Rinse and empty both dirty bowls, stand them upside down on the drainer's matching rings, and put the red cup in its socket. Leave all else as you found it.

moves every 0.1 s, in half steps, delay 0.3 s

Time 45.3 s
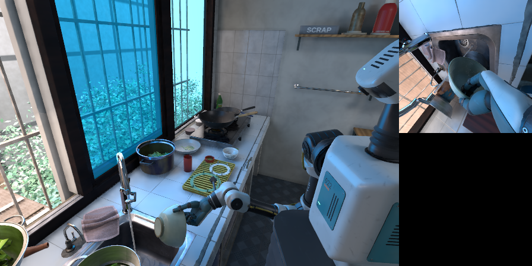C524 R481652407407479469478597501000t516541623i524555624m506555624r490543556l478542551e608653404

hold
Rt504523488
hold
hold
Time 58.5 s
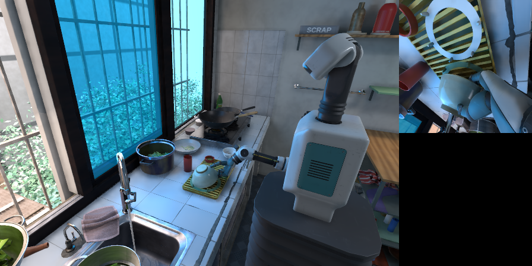C524 R522677518401508488508600501028t515526624i523573625m506565623r490540563l479539557e634643476

R508508499502500486500t500499500i500501500m500503500
R507506498503500484500t500498500i500502500m500503500
R507506498503500484500t500493500i500506500m500508500
R508506499503500481500t499492500i500507500
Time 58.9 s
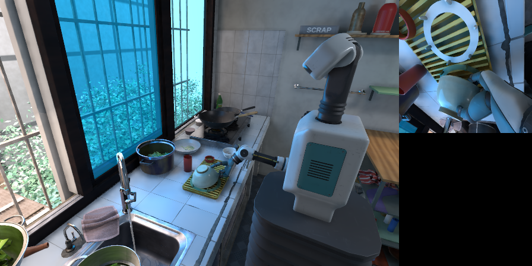C524 R524679518402515488515599502038t515521624i524577625m507571624r490540566l479539559e634643476

R510508501503500479500t499490500i500508500m500508500
R511506499504500477500t500495500
R513504500504500474500t500497500i500504500m500504500
R513502500503500471500
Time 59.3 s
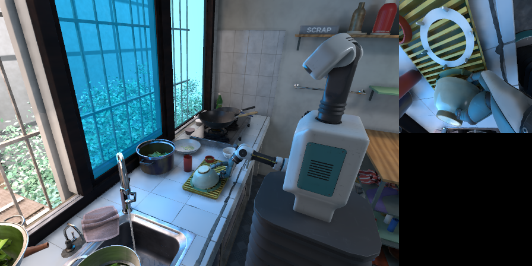C524 R526681518404526488526597503052t515515624i524585625m507579625r490540566l479539559e632644475

R513502500503500471500m500503500
R511500499503500469500i500497500m500501500
R510498498503500469500t501506501m500498500
R507494498503500469500t501513500i499493501m500493500r500500499l500501499
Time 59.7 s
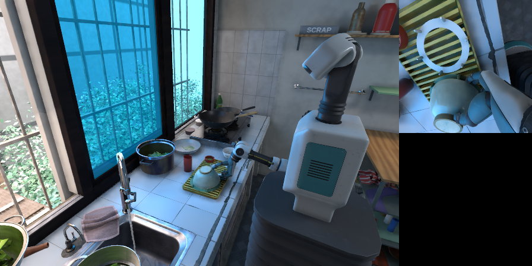C524 R529683518410542489542591505067t515506624i524591625m507586625r490540566l479539559e626646474

R506494500503500471500t501515499i499493500m500491499r500500497l501500497
R506494500504500477500t500497500i500498500m500501500r500500501l500500501
R504494498502500486500m500504500
Rr500500502l500500502
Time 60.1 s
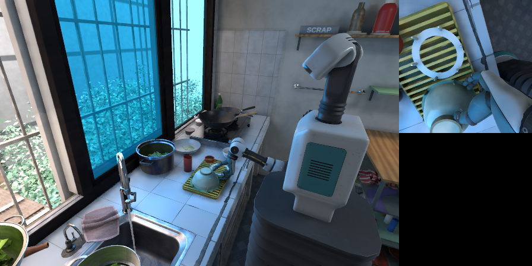C524 R532684519422562490561579507055t515514624i523586626m507583625r490540565l478539559e615648471

hold
R498498499
hold
hold
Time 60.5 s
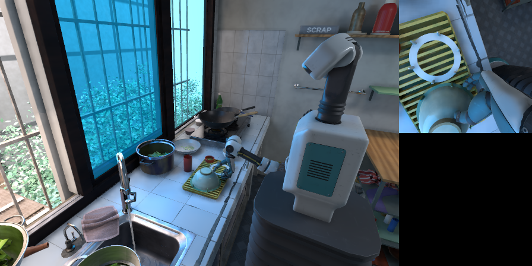C524 R533684519427568491568573508060t515510625i524585625m507585625r490540566l478539560e611648470

hold
hold
hold
hold
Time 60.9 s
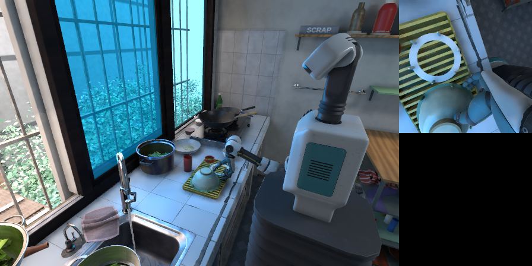C524 R533684519427568491568573508062t515509625i524585625m507585625r490540566l478539560e611648470

hold
hold
hold
hold
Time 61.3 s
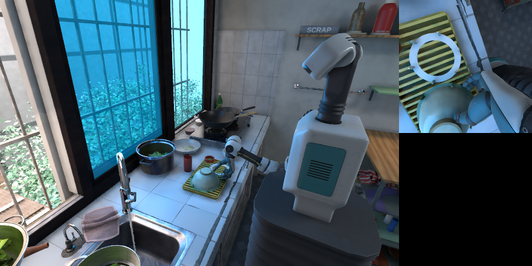C524 R533684519427568491568573508062t515509625i524585625m507585625r490540566l478539560e611648470

hold
hold
hold
hold
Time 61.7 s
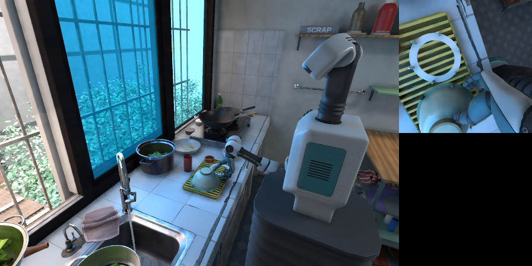C524 R533684519427568491568573508062t515509625i524585625m507585625r490540566l478539560e611648470

hold
hold
hold
hold
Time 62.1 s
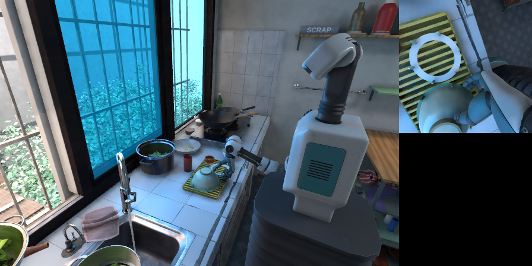C524 R533684519427568491568573508062t515509625i524585625m507585625r490540566l478539560e611648470

hold
hold
hold
hold
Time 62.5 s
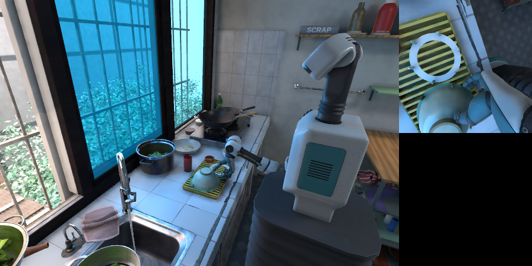C524 R533684519427568491568573508062t515509625i524585625m507585625r490540566l478539560e611648470

hold
hold
hold
hold
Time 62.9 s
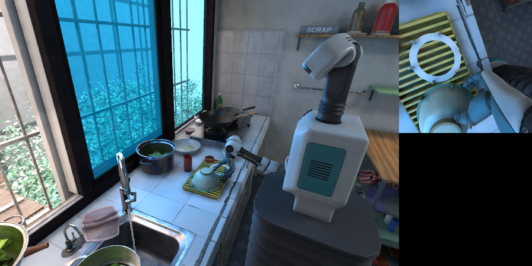C524 R533684519427568491568573508062t515509625i524585625m507585625r490540566l478539560e611648470

hold
hold
hold
hold
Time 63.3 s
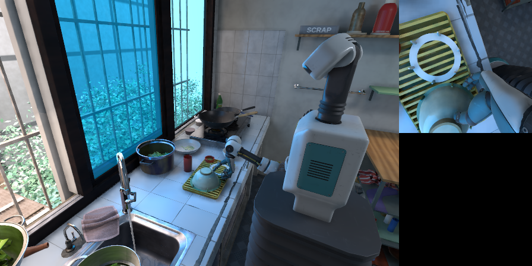C524 R533684519427568491568573508062t515509625i524585625m507585625r490540566l478539560e611648470

hold
hold
hold
hold
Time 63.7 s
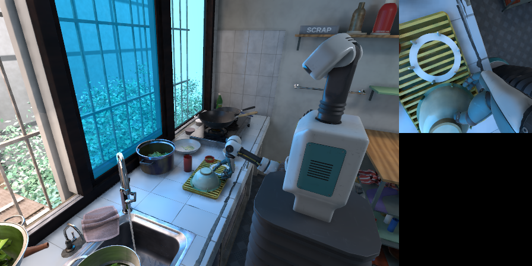C524 R533684519427568491568573508062t515509625i524585625m507585625r490540566l478539560e611648470

R517478499t500498500i500501500m500501500
R534456503503500500500
R548434509506500500500i500501500
R551426517513498500500t500501500i500499500
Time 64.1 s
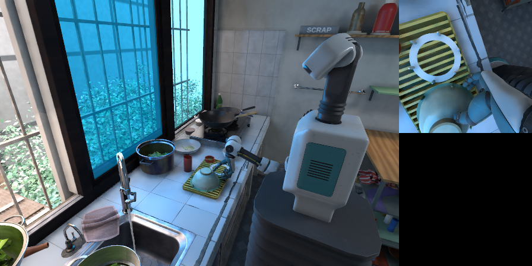C524 R533684519427568491568573508062t515509625i524585625m507585625r490540566l478539560e611648470

R549444542536496504500t500507500i500496500m500497500r500500499l500500499
R545474567561490505500t500504500m500496500r500501500l501500500
R540496582575484501500t500505500i500497500
R536500587579478494500t500512499i500493500m500493499r500500497l501501498
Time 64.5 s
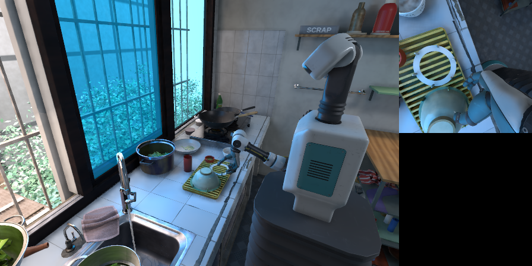C524 R541673521427568494568573511064t515507625i524586625m507586625r490540566l478539560e623644478

R535504588575472486500t500503500i500498500m500498500r500499500l500500499
R534506587573468476500t500511498i500493499m500494499r500500498l500500498
R533506581570466468500t500497500i500499500m500499501r500500502l500500501
R530506576567464462500t500498500i500500501m500501500
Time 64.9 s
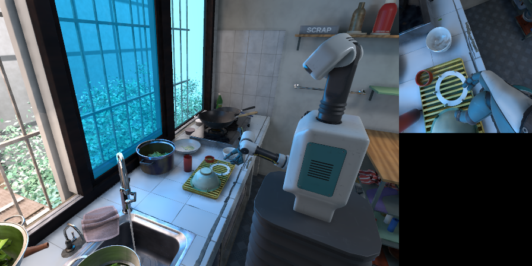C524 R550670539426565520563556554047t515517624i524579625m507580625r490540565l479539558e637642475

R525506569561464457500i500501501m500499501l500500502
R523504565557464452500t500499500m499500500
R520502559554464449500t500507499i500496499m500497499r500500499l501500500
R518502555551464446500t500503500m500496500r500500499l501500500
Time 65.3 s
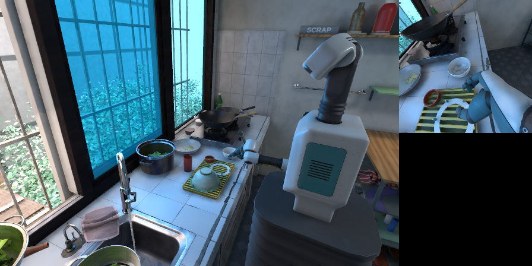C524 R556671554433567532555516582045t515518624i524577625m507578625r490540566l479539559e642641475

R517502551548464444500t500507499i500496499l500500499
R515502550547464442500t500500501i500498501m500497501r500500501l500499500
R515500547542466441500t500506499i500497500m500498499r500500499l500500499
R513502543538470443500t500497501i500501500m500499500r500500501l500500501
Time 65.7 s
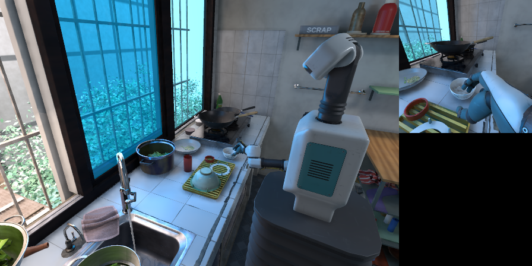C524 R561673567448574543530469590039t515521624i524575625m506576625r490540566l479539559e644638478

R513500534532474451500t500498500i500499500m500499500
R510500525523480461500r500500501
R505498512513488479500i500499500
hold
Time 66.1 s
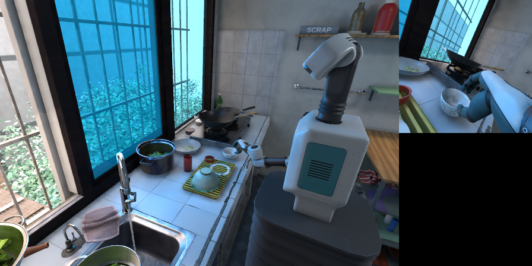C524 R565674578468577556491439579033t515524624i524572625m506573625r490540565l479539559e644634484

hold
hold
R498496499
hold
